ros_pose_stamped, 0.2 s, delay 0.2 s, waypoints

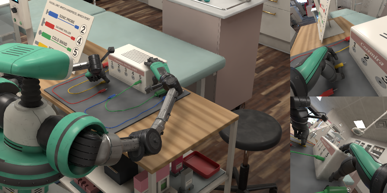R 741 22 97, 39 64 -66, 33 57 75, 96, tips 15 -12 123, 21 106 124, 4 106 125, -13 107 122, -28 104 102. L 685 258 23, 46 -11 -88, -24 -97 0, 17, tips 18 -25 107, 17 -69 108, 6 -44 74, -10 -40 66, -21 -39 60. Base. Camera -636 -996 1037, 68 52 -52, 60 -80 -2
right_pose: {position: {x: 0.7405, y: 0.0225, z: 0.0968}, orientation: {x: 0.241, y: 0.878, z: 0.397, w: 0.115}}
right_gripper: {position: 0.0960}
right_thumb: {thumb_x: 0.0150, thumb_y: -0.0123, thumb_z: 0.1230}
right_index: {index_x: 0.0210, index_y: 0.1059, index_z: 0.1241}
right_middle: {middle_x: 0.0041, middle_y: 0.1064, middle_z: 0.1253}
right_ring: {ring_x: -0.0129, ring_y: 0.1067, ring_z: 0.1216}
right_little: {little_x: -0.0281, little_y: 0.1044, little_z: 0.1022}
left_pose: {position: {x: 0.6849, y: 0.2578, z: 0.0232}, orientation: {x: 0.963, y: -0.116, z: 0.241, w: 0.029}}
left_gripper: {position: 0.0167}
left_thumb: {thumb_x: 0.0175, thumb_y: -0.0248, thumb_z: 0.1066}
left_index: {index_x: 0.0170, index_y: -0.0692, index_z: 0.1076}
left_middle: {middle_x: 0.0061, middle_y: -0.0437, middle_z: 0.0744}
left_ring: {ring_x: -0.0097, ring_y: -0.0402, ring_z: 0.0661}
left_little: {little_x: -0.0209, little_y: -0.0389, little_z: 0.0600}
base: {forward: 0.0000, left: 0.0000, turn_left: 0.000}

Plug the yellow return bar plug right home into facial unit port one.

right_pose: {position: {x: 0.7407, y: 0.0220, z: 0.0812}, orientation: {x: 0.241, y: 0.886, z: 0.380, w: 0.107}}
right_gripper: {position: 0.0886}
right_thumb: {thumb_x: 0.0149, thumb_y: -0.0120, thumb_z: 0.1231}
right_index: {index_x: 0.0222, index_y: 0.0913, index_z: 0.1278}
right_middle: {middle_x: 0.0049, middle_y: 0.0851, middle_z: 0.1271}
right_ring: {ring_x: -0.0130, ring_y: 0.1066, ring_z: 0.1216}
right_little: {little_x: -0.0281, little_y: 0.1043, little_z: 0.1022}
left_pose: {position: {x: 0.6852, y: 0.2581, z: 0.0097}, orientation: {x: 0.963, y: -0.116, z: 0.241, w: 0.028}}
left_gripper: {position: 0.0115}
left_thumb: {thumb_x: 0.0175, thumb_y: -0.0298, thumb_z: 0.1046}
left_index: {index_x: 0.0180, index_y: -0.0652, index_z: 0.1056}
left_middle: {middle_x: 0.0061, middle_y: -0.0437, middle_z: 0.0724}
left_ring: {ring_x: -0.0097, ring_y: -0.0402, ring_z: 0.0641}
left_little: {little_x: -0.0209, little_y: -0.0389, little_z: 0.0580}
base: {forward: -0.0001, left: -0.0003, turn_left: 0.000}
